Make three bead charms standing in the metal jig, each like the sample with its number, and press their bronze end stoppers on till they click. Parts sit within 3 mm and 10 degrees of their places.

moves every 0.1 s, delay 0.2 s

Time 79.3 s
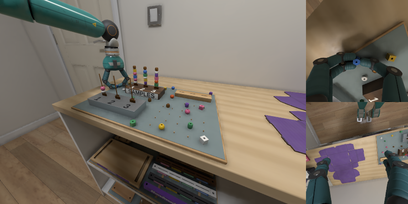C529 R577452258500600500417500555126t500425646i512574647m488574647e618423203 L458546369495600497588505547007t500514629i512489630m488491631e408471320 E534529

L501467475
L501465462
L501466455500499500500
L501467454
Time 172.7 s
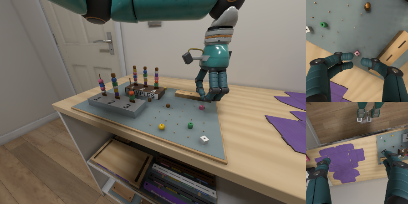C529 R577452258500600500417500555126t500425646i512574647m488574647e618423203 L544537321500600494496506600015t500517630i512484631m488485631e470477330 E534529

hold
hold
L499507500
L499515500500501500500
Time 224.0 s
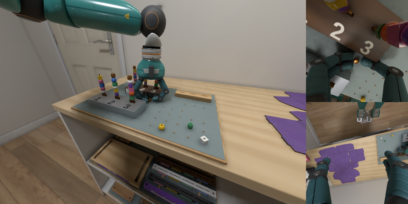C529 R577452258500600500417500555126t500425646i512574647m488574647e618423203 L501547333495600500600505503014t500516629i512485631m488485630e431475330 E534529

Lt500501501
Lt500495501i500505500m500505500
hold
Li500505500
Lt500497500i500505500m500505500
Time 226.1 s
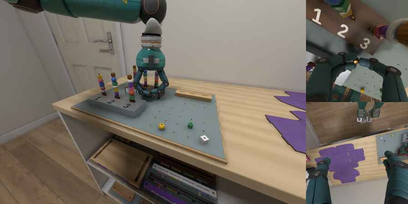C529 R577451258500600500417500555126t500425646i512574647m488574647e618423203 L500534333495600500600505505004t500512629i512492630m488492630e429469330 E534529

L475461499499488501500
L461474499499487501500
L449485499500486500500
L443492498500485500500
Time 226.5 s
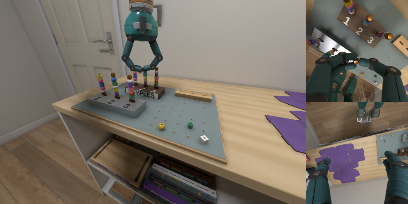C529 R577451258500600500417500555126t500425646i512574647m488574647e618423203 L490517333495600499597505522004t500512629i512492630m488492630e418459326 E534529

L442495498500484500500
L449497499500486500500
L462500499499490501500
L478501499499494501500
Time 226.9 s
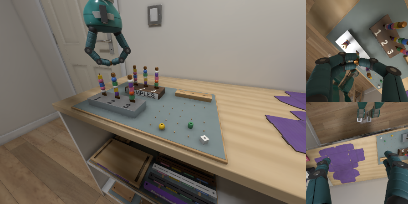C529 R577451258500600500417500555126t500425646i512574647m488574647e618423203 L465514332496600498590504544004t500512629i512492630m488492630e398446310 E534529

L491501500
hold
hold
hold
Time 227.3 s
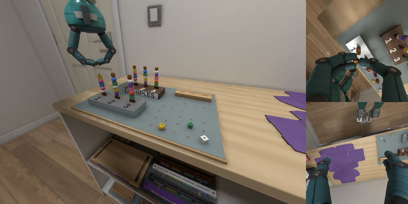C529 R577451258500600500417500555126t500425646i512574647m488574647e618423203 L459515331495600497587505548004t500512629i512492630m488492630e394443305 E534529

L502505501
L503511502
L502512501
L500510501
L499507500
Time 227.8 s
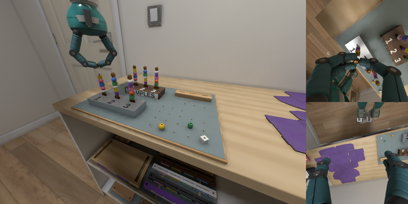C529 R577451258500600500417500555126t500425646i512574647m488574647e618423203 L460518332495600497587506548004t500512629i512492630m488492630e395445307 E534529

L500504500
L500502500
hold
hold
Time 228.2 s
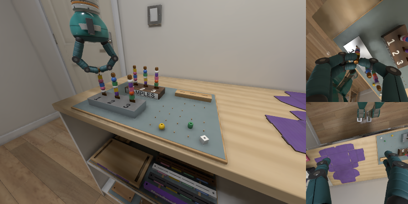C529 R577451258500600500417500555126t500425646i512574647m488574647e618423203 L460520332495600497588506548004t500512629i512492630m488492630e395445307 E534529

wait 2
L500501500
hold
L500502500
L500503500
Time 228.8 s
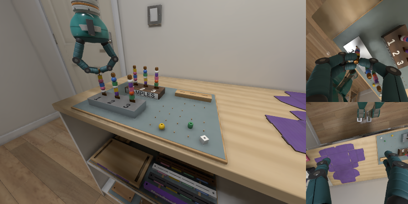C529 R577451258500600500417500555126t500425646i512574647m488574647e618423203 L460521332495600497587506548004t500512629i512492630m488492630e395445307 E534529

L500503500
hold
hold
hold
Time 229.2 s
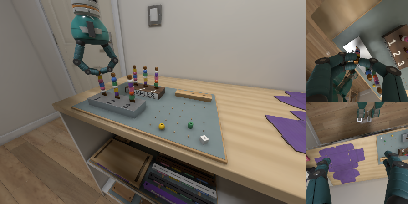C529 R577451258500600500417500555126t500425646i512574647m488574647e618423203 L460522332495600497587506548004t500512629i512492630m488492630e395446307 E534529

Lt500499500
Lt500500499i500501500m500501500
Lt500502500i500498500m500498500
Lt500503500i500497500m500497500
Lt500504500i500495500m500495500
hold
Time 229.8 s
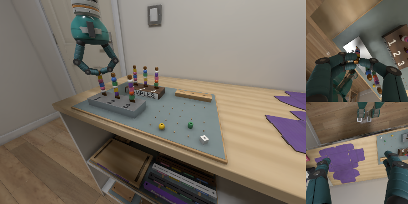C529 R577451258500600500417500555126t500425646i512574647m488574647e618423203 L460522332495600497588506548006t500514629i512491631m488491630e395446307 E534529

Lt500501500i500496500m500497500
Li500496500m500497500
Lt500500501
hold
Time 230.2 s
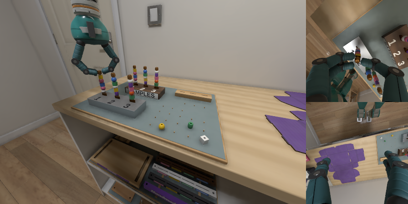C529 R577451258500600500417500555126t500425646i512574647m488574647e618423203 L460522332495600497588506548013t500517629i512487631m488487631e395446307 E534529

L500498500
L500494500
L499491500
L497491498
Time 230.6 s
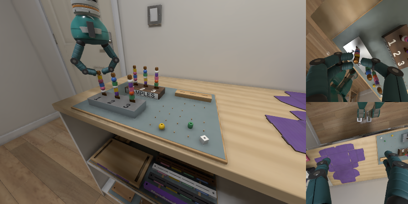C529 R577451258500600500417500555126t500425646i512574647m488574647e618423203 L460521332495600497588506548015t500517630i512484631m488485631e395445307 E534529

L494493496
L490497495
L491500496
L496502498
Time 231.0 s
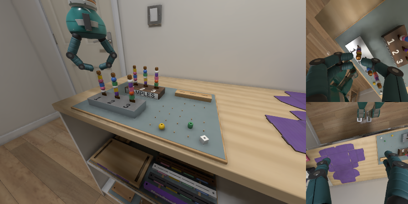C529 R577451258500600500417500555126t500425646i512574647m488574647e618423203 L458518331495600497588505548015t500517630i512484631m488485631e393442304 E534529

L499505499
L500507500
L499508500
L499512500
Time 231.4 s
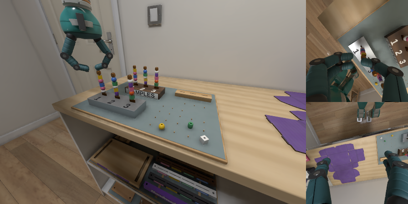C529 R577451258500600500417500555126t500425646i512574647m488574647e618423203 L456519330496600497588505548014t500516628i512484631m488485631e393442303 E534529

L499513500t500503504
L498512499t500505506
hold
Lt500507509
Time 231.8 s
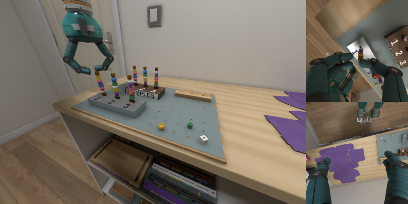C529 R577452258500600500417500555126t500425646i512574647m488574647e618423203 L457521331496600498588504548011t500512624i512484631m488485631e393443304 E534529

L496507498t500508510
L497502498t500509511
L497500499t500509511
L498500499500500501500t500509509
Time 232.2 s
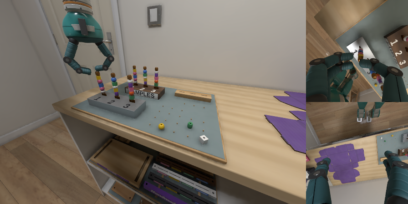C529 R577452258500600500417500555126t500425646i512574647m488574647e618423203 L457520330496600498588504548013t500514625i512484631m488485631e393442303 E534529

L499500500t500508508
L499500500
L502499501t500506505
L507500503t500504503
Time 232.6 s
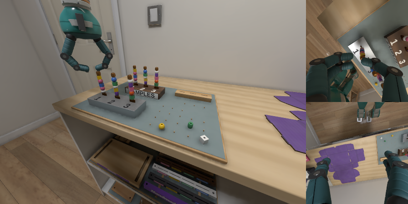C529 R577451258500600500417500555126t500425646i512574647m488574647e618423203 L456518330496600498587504548017t500518632i512484631m488485631e393441303 E534529

L509500504t500502501
Lt500502500
Lt500499498
Lt500496496
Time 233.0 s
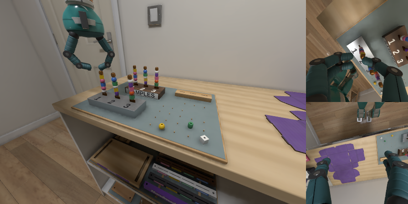C529 R577451258500600500417500555126t500425646i512574647m488574647e618423203 L459517331495600498588505548020t500521635i512484631m488485631e394443305 E534529

Lt500496496
Lt500497497
L498501500
L493501500
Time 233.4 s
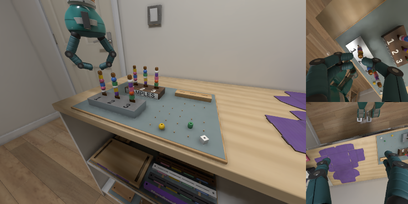C529 R577451258500600500417500555126t500425646i512574647m488574647e618423203 L459517331495600498587505548017t500518631i512484631m488485631e394443305 E534529

L492502499
L496503499
L499504500
L500506501
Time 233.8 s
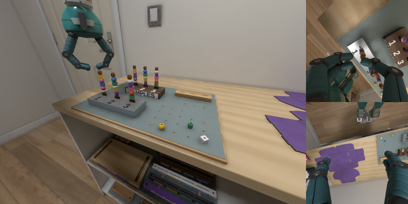C529 R577451258500600500417500555126t500425646i512574647m488574647e618423203 L456518331495600498587505548016t500517630i512484631m488485631e393442303 E534529

L500509500
L499514500
L499515500
L498514500t500505507
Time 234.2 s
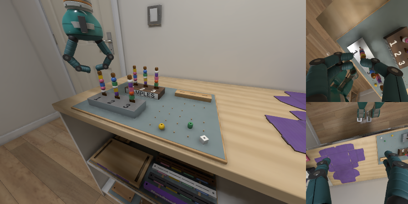C529 R577451258500600500417500555126t500425646i512574647m488574647e618423203 L457520331496600499588504548012t500514625i512484631m488485631e393442304 E534529

L497513499t500507509
Lt500509511
L496508499t500511513
L496502499t500512514
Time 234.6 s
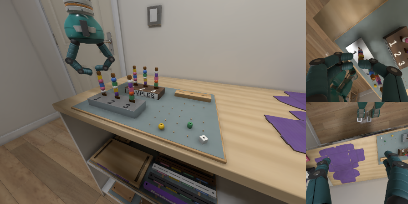C529 R577452258500600500417500555126t500425646i512574647m488574647e618423203 L457521332497600499588503548009t500511621i512484631m488485631e393443304 E534529

L497499500t500513514
L498500500t500513511
L499500500
L500500500t500510507
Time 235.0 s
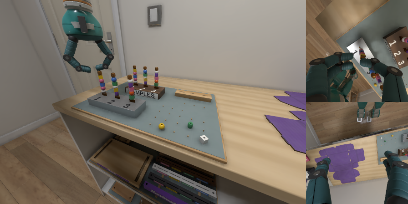C529 R577452258500600500417500555126t500425646i512574647m488574647e618423203 L456519331496600499588504548015t500516630i512484631m488485631e393442303 E534529

L503500501
L508499501t500507504
L509500501t500505502
L505501501t500501499
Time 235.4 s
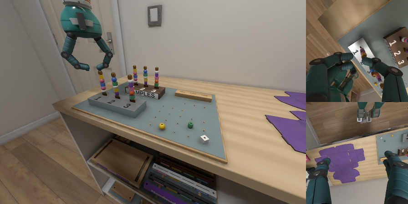C529 R577451258500600500417500555126t500425646i512574647m488574647e618423203 L457517331495600498587505548019t500520634i512484631m488485631e393442304 E534529

Lt500494495
Lt500493494
L500500500
Lt500497498
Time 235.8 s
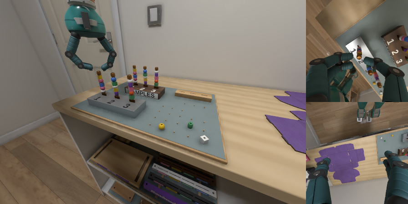C529 R577451258500600500417500555126t500425646i512574647m488574647e618422203 L459517331495600498587505548020t500521633i512484631m488485631e394443305 E534529

hold
hold
hold
hold
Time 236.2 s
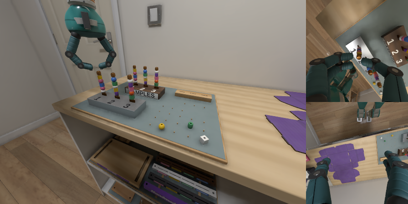C529 R577451258500600500417500555126t500425646i512574647m488574647e618423203 L459517331495600498587505548016t500517630i512484631m488485631e394443305 E534529

L502502502
L504504504
L503508503
L501511501
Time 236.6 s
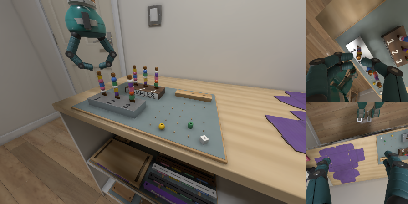C529 R577451258500600500417500555126t500425646i512574647m488574647e618423203 L459518332495600498587505548016t500517630i512484631m488485631e395445306 E534529

L500509500
L500506500
hold
L500502500
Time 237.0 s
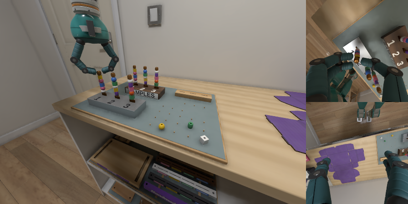C529 R577451258500600500417500555126t500425646i512574647m488574647e618423203 L460522332495600498587505548016t500517630i512484631m488485631e395446307 E534529

Lt500496500i500504500m500504500
L500500500t500495500i500505500m500505500
Li500505500m500505500
Lt500496500i500505500m500505500
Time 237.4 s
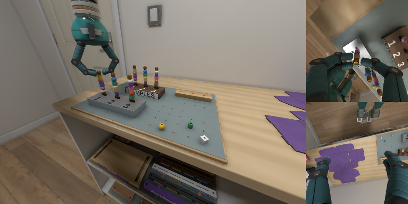C529 R577451258500600500417500555126t500425646i512574647m488574647e618423203 L460522332495600498587505548012t500515630i512486631m488486631e395446307 E534529

Lt500501500i500505500m500501500
Li500505500
Lt500500499i500502500m500501499
Lt500498498i500500499m500502499
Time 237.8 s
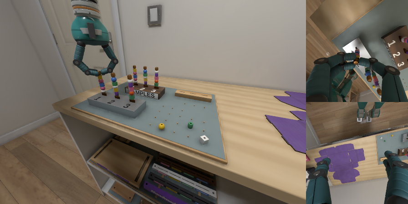C529 R577451258500600500417500555126t500425646i512574647m488574647e618423203 L460522333495600498587505548005t500513630i512492631m488489631e395446307 E534529

hold
L500499500t500498499m500502499
L500498499
L500497500
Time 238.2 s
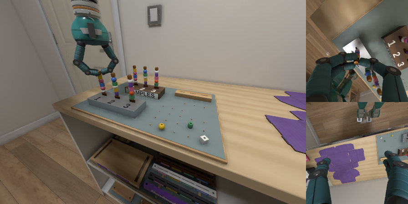C529 R577451258500600500417500555126t500425646i512574647m488574647e618423203 L460522333495600498587505548005t500513629i512493630m488490631e395446307 E534529

L500498500
L500499500
hold
hold
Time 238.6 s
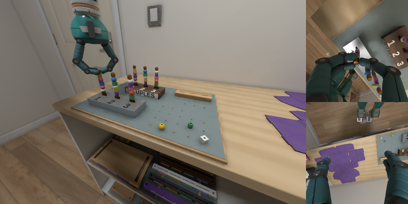C529 R577451258500600500417500555126t500425646i512574647m488574647e618423203 L460521332495600498587505548004t500512629i512492630m488490631e395446307 E534529

hold
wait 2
L500501500
L500503500
L500503500
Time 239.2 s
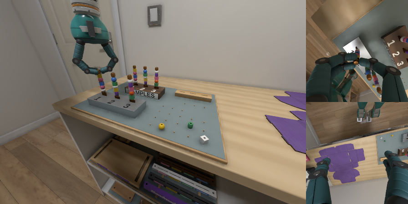C529 R577451258500600500417500555126t500425646i512574647m488574647e618423203 L460521332495600498587505548004t500512629i512492630m488490631e395446307 E534529

L500502500t500499500
Lm500501500
Lt500501500i500499500m500499500
Lt500502500i500497500m500498500
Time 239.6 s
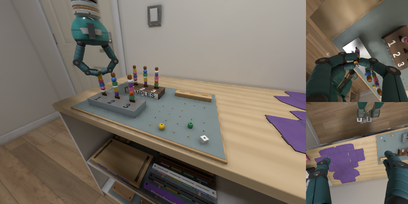C529 R577451258500600500417500555126t500425646i512574647m488574647e618423203 L460522332495600498587505548004t500512629i512492630m488490631e395446307 E534529

Lt500504500i500496500m500496500
Lt500504500i500496500m500496500
Li500495500
Lt500501500m500498500
Li500497501
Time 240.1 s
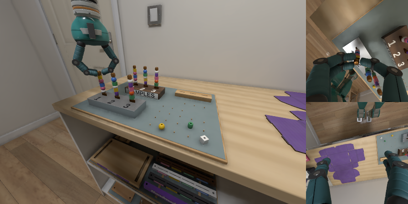C529 R577451258500600500417500555126t500425646i512574647m488574647e618423203 L460522332495600498587505548012t500516630i512488630m488486631e395446307 E534529

hold
hold
hold
L500487500
L499472499t500503500i500496500m500496500
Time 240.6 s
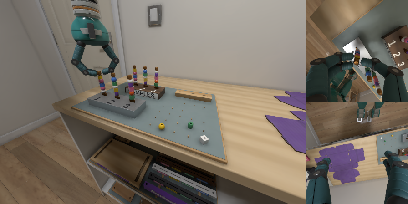C529 R577451258500600500417500555126t500425646i512574647m488574647e618423203 L460522332495600498587505548015t500517630i512485631m488485631e395446307 E534529

L497459493t500512500i500487500m500488500
L495453487m500488500
L493460485
L493472486
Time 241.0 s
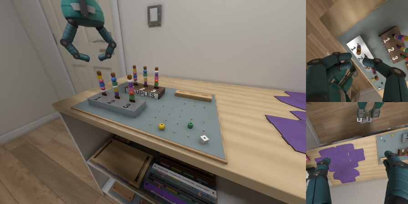C529 R577451258500600500417500555126t500425646i512574647m488574647e618423203 L459506329495600498587505548033t500526630i512476631m488476631e393440302 E534529

L496486491
L499496497499500500500
hold
hold
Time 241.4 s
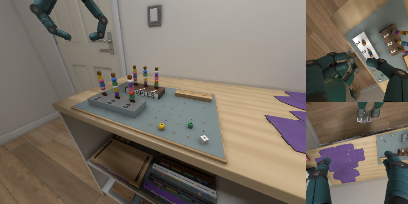C529 R577451258500600500417500555126t500425646i512574647m488574647e618423203 L457498326495600498587505548040t500529629i512472631m488472631e391437298 E534529

L511507498500497500500t500493500i500505500m500505500
L523514495500493500500
L535520494499489500500i500505500m500505500e522522534
L543525493499487500500t500501499i500501499m500501499e530525539
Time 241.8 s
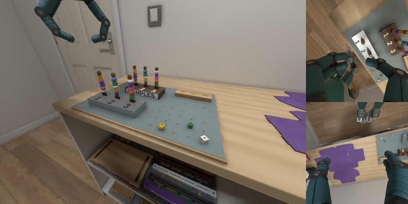C529 R577451258500600500417500555126t500425646i512574647m488574647e618423203 L462501325495600498585505553032t500524629i512475631m488475631e394441303 E534529

L547527491500486500500t500499499i500502499m500502499
L544527491500486500500t500503500i500501500m500501500
L535523493500488500500t500501500i500502500m500502500
L524519495500491500500t500499501
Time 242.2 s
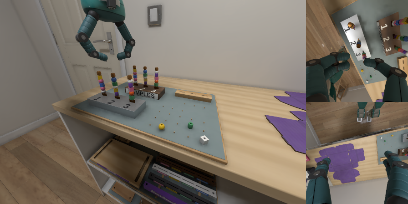C529 R577452258500600500417500555126t500425646i512574647m488574647e618423203 L481513321496600496572506569029t500523629i512478630m488478630e409453320 E534529

L512511497t500498500
L503504499500499499500
Lt500499500i500501500m500502500
Li500500501m500500501
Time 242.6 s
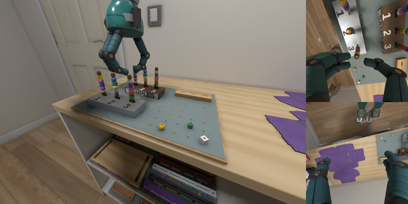C529 R577451258500600500417500555126t500425646i512574647m488574647e618423203 L488518320496600496567506574027t500523629i512479630m488479630e415458324 E534529

L500501500
L500509500m500499500
L499517500
L499521501
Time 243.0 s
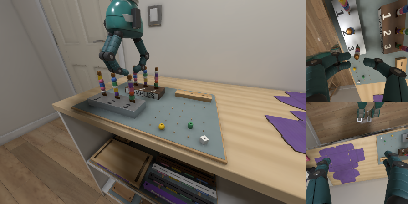C529 R577452258500600500417500555126t500425646i512574647m488574647e618423203 L488520320497600496567505574027t500522629i512479631m488479631e415458324 E534529

L500522501
L500522500
L500521500
L500521501
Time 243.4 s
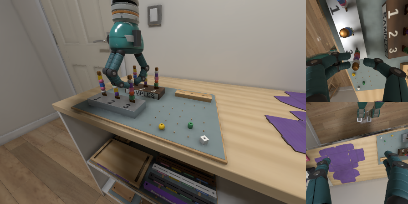C529 R577452258500600500417500555126t500425646i512574647m488574647e618423203 L487529320496600496567506574027t500522629i512479631m488479631e416462325 E534529

L499520501
L499514500
L500507500
hold
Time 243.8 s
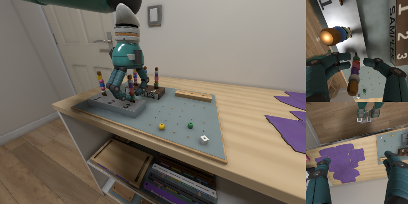C529 R577452258500600500417500555126t500425646i512574647m488574647e618423203 L487537320496600496567506574027t500522629i512479631m488479631e416466325 E534529

hold
L500500500t500496500i500505499m500504500
Lt500495500i500506499m500505500
Lm500505500
Lt500497500i500505500m500505500
